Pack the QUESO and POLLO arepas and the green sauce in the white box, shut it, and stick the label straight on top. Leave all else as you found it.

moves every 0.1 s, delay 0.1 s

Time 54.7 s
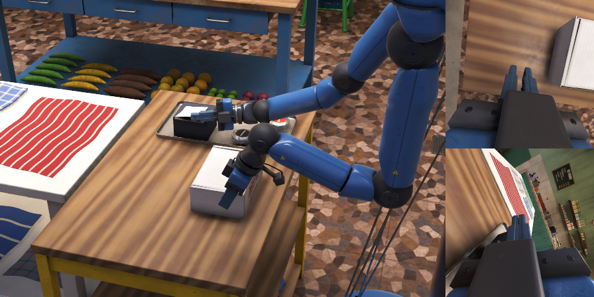C532 R471767729400506499494405529000e589720699 L497763605459591512530500596013e595731576

R502484506485500505500
R501481504
R500478501502500500500
R501479500510500497500
R500482500516500496500
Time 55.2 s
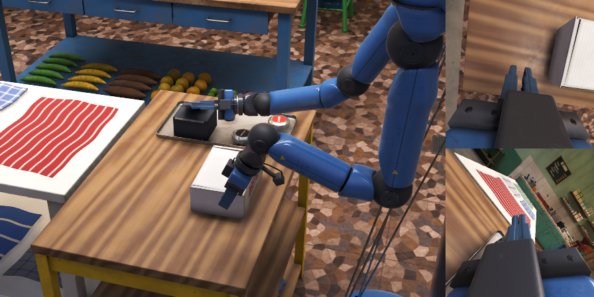C532 R471757731400500499499411546000e593722698 L497763605459591512530500596013e595731576

R500486500518500495500
R500489499518500495500
R502490499518500496500
R505492497517501496500
R512496489516502496500
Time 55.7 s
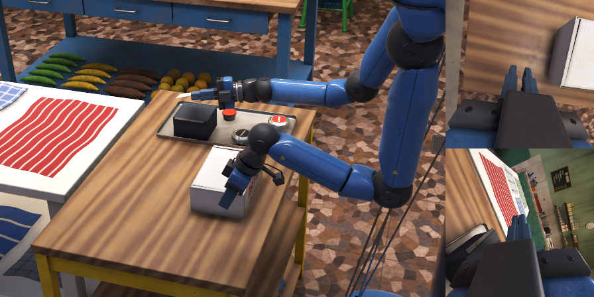C532 R472750731400509500491402515000e599725694 L497763605459591512530500596013e595731576

R519500479515502498500
R526508469511501499500
R530514462506500499500 L500499501
R531516460505499499500 L500495510500500498500
R532516461506499499500 L501491521499500496500
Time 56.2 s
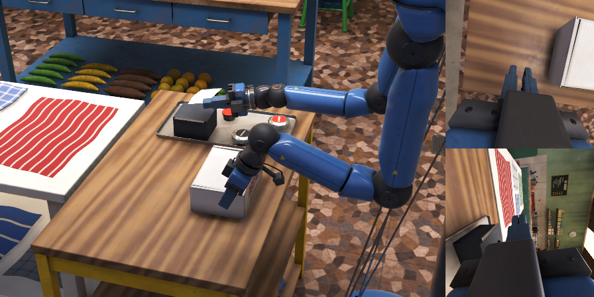C532 R483752718401514506486401493000e614730685 L497763605459591512530500596013e595731576

R532516461506499499500 L501487533499500495500
R532514460505500499500 L501484542499500493500
R532511459505500499500 L501483545499500492500
R529509460504500499500 L502483543498500493500
R519506469503500499500 L502488532499500495500
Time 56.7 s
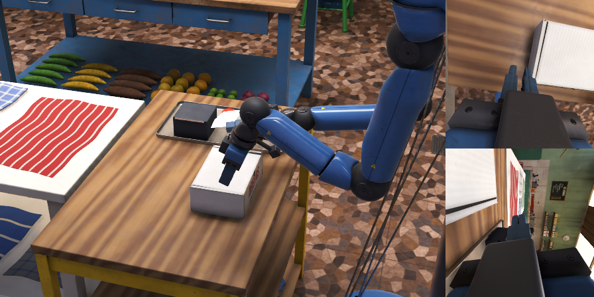C532 R501761695401516507483403482000e635731677 L498756624469595510529499596013e582730583

R508504480 L502494521500500497500
R502503484501499499500 L501497515500500497500
R501503484502498499500 L501497513
R502503484 L501496514499500498500
R503502484501499499500 L501496514499500497500
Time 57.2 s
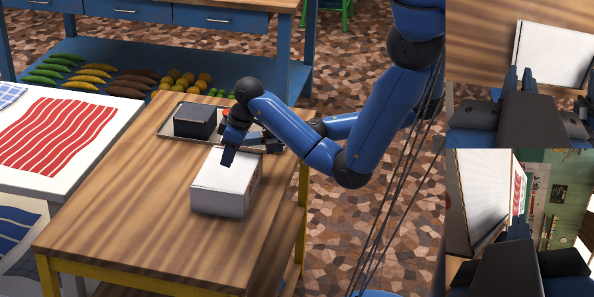C532 R506764683402517507482404478000e641730679 L499752637476597509529499596013e574727591

R500503477501499499500 L501496522499500496500
R494505462502497500500 L504499535498500494500
R489504451501496501500 L505501545498500493500
R487500448498497503500 L505503549498500492500
R488495452493499504500 L506505549497500492500
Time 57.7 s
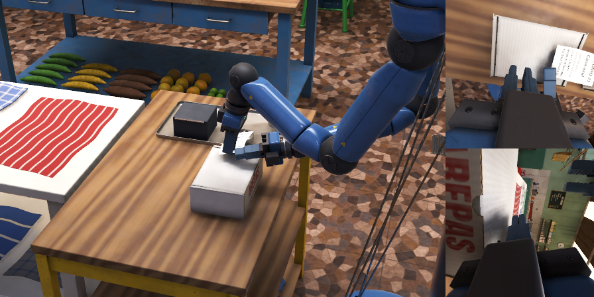C532 R504766665402517503482405475000e636731681 L501751653485599505529499596013e566722601

R490490461488500506500 L507507547497499492500
R493487473485500506500 L507507541498499493500
R497487484486501506500 L506506530499500494500
R499490492489501504500 L504505519500500496500
R499495497 L502503508
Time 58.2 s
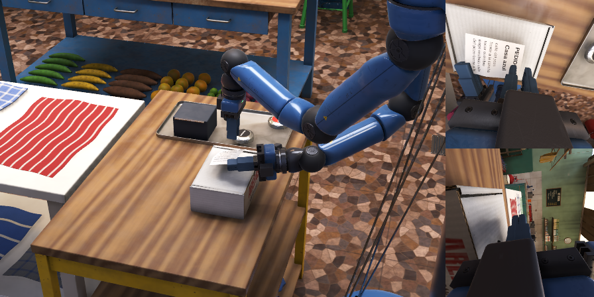C532 R499761647400507502493400496000e627731678 L504755676499600500528501596013e558711618

hold
hold
hold
hold
R498506502500501500500 L498506493
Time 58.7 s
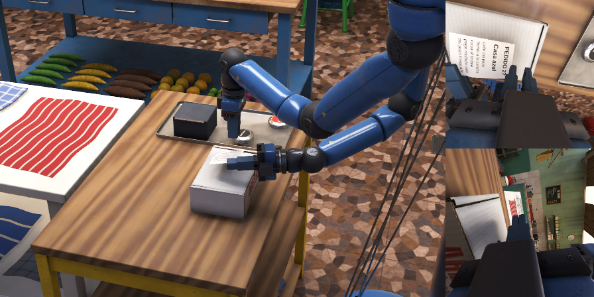C532 R499759646400506501494400500000e626731678 L505756678500600500528500596013e557710619

R497513503500502500500 L497514485500500501500
R498516502 L496519482
R501517500 L497521484500500501500
R503515499 L498523489
R504512499 L499524493500500501500
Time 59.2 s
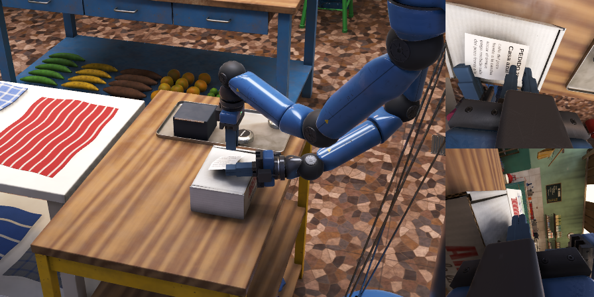C532 R498766647400506503494400500000e624731677 L503763671499600500528500596013e559714614

L499518497
R501502500 L500513499
L500511500
R500500500500500500515 L500510500
R500498500 L500505500
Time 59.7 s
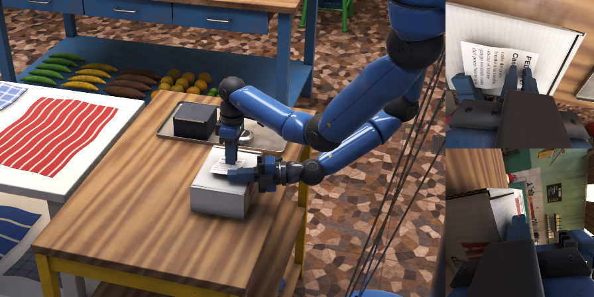C532 R500769647400506503494400500000e623731676 L502773670498600500528500596013e560715613

R500497500
R499496499
R499497498
R498498494
R496499488
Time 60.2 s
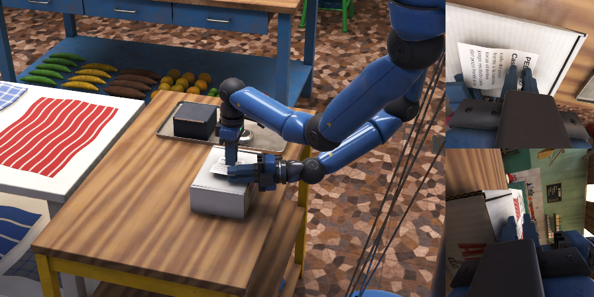C532 R499768646400506503494400500015e623731676 L502774670498600500527501596013e560715613

R495500485
R495501484 L500502499
R496500490 L500495498
L499488495
L497487488
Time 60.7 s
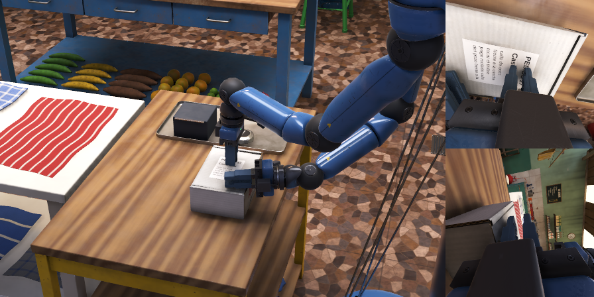C532 R497768639400506503494400500015e619730673 L502773669498600500527500596013e560715612

R501499500 L496492482
L495499479
L494505480
L495511486
L498514494
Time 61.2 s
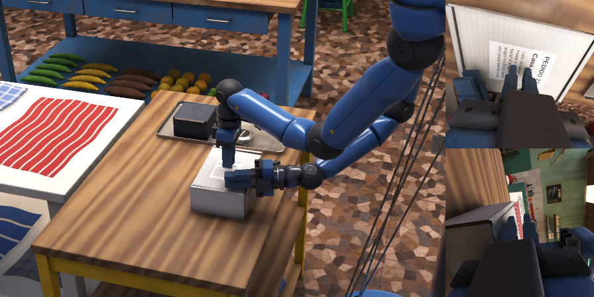C532 R497768639400506503494400500015e619730673 L500771660498600500527500596013e560718607

L500510498
L500502499
L501495498
L500488496
L497489490
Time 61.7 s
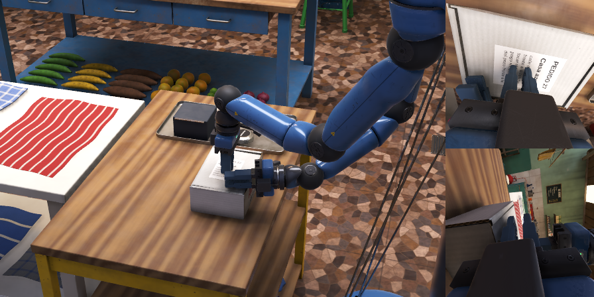C532 R497768640400506503494400500015e619730673 L499773658498600500528500596013e561718606

L496497485
L497508488
L498514495
L500511499
L500503500
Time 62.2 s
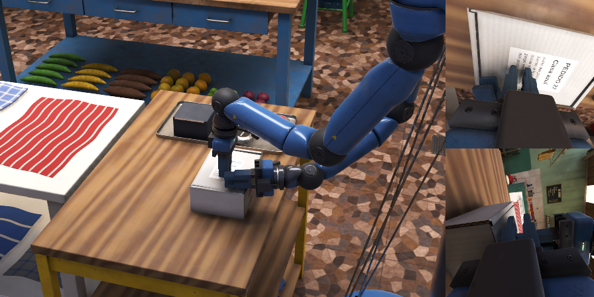C532 R497768639400506503494400500015e619730673 L498774653498600500527500596013e561719603

hold
hold
hold
L500494500
L499482501
L497468502
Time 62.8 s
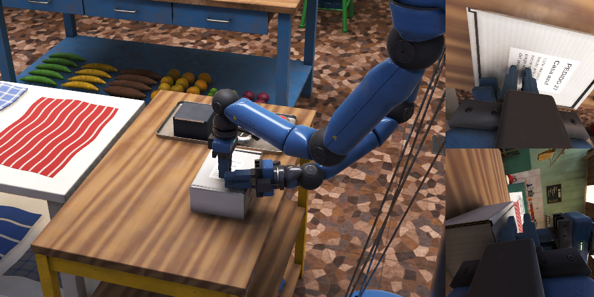C532 R497768639400506503494400500015e619730673 L498773653498600500527500596013e561719603

R501498501 L497462501500500500540
R504492504 L496468501500500500540
R508485510500501500500 L495478501500500500540
R515479518500501499500 L497489501500500500540
R521475524500501499540 L499496501500500500534
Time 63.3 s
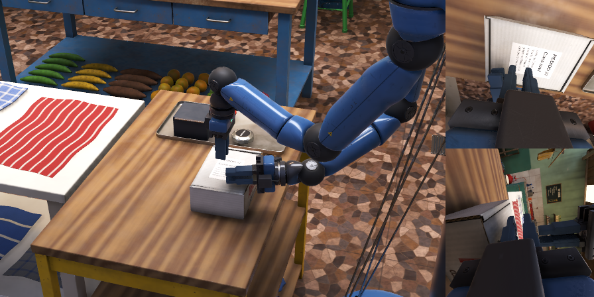C532 R499764642400506504494400500015e622731676 L495757654498600500528500596023e558717606

R525474526500501500540
R526473524500500500540
R525473521500499500535
R523474518500499501500
R519478514
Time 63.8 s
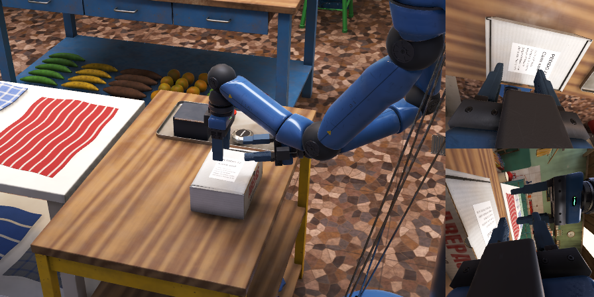C532 R512750654400508504492400500051e642730685 L495756654498600500528500596057e557717606

R514483510500500501500
R507490506
R502497502500500501500
hold
hold
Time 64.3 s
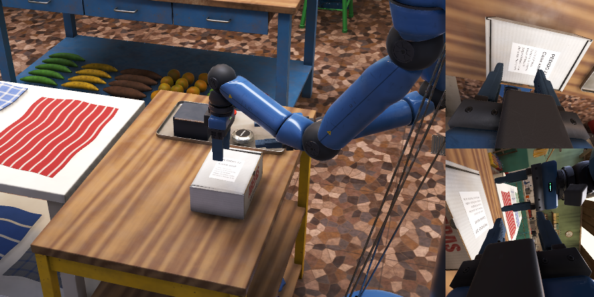C532 R519743659400506503494400500057e650728688 L495756654498600500528500596057e557717606

hold
hold
hold
hold
hold
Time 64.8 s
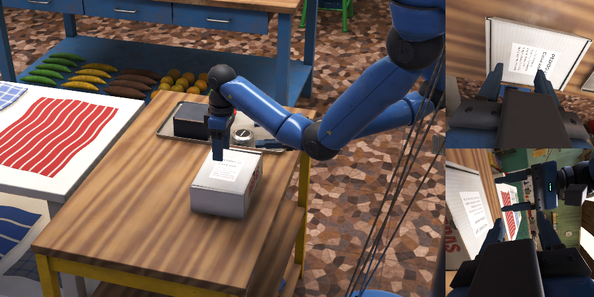C532 R519743659400506503494400500057e650728688 L495756654498600500528500596057e557717606

hold
hold
hold
hold
hold
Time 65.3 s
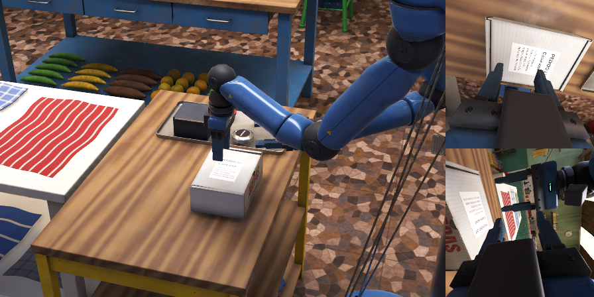C532 R519743659400506503494400500057e650728688 L495756654498600500528500596057e557717606

done
